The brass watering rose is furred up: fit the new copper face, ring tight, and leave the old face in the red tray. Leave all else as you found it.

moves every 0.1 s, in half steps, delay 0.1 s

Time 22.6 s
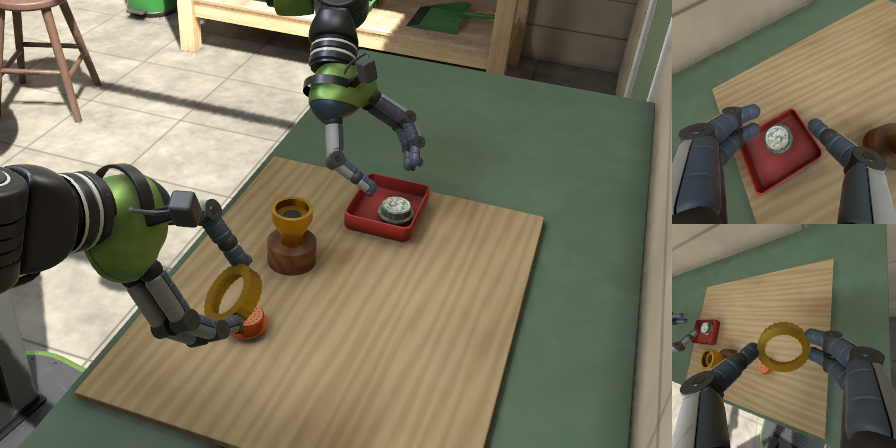C536 R481613381565574518486535407049t500465645i512530646m488532647e374570407 L521627460555568452422521441053t500536645i512466646m488466647e421573516

L418452405499508502500
L412476396499508502500
L409490393499510502500
L409496393499510502500
L409498393500510503500
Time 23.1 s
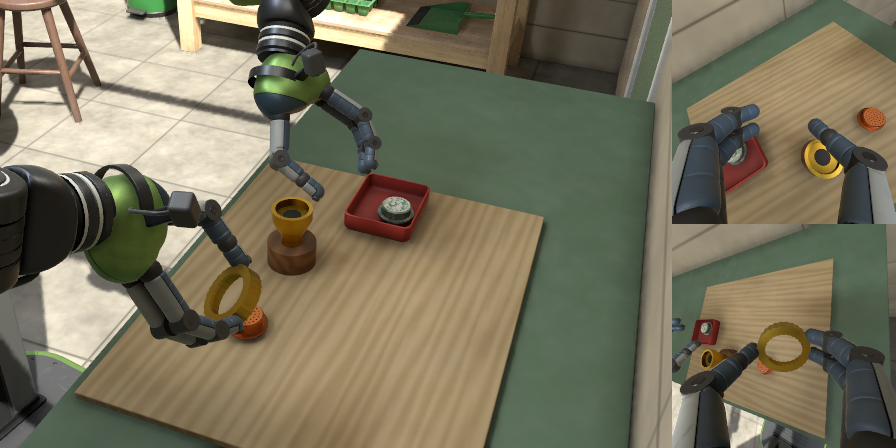C536 R481613381564574518486535407049t500465645i512530646m488532647e374570407 L504619440551569450419521446053t500536645i512465646m488465647e413574517

L408504395500510503500
L408514395
L416536404499508502500
L429564417499506502500
L447580440499506502500
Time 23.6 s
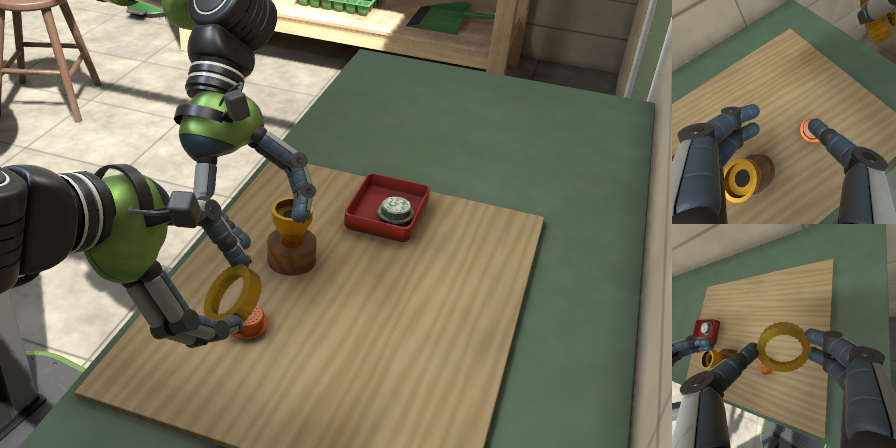C536 R481613381565574518486535407049t500465645i512530646m488532647e374570407 L484624416547571447415520451053t500536645i512465646m488465647e412574515

L465580463
L481560482500502500500
L492534494
L496514499
hold
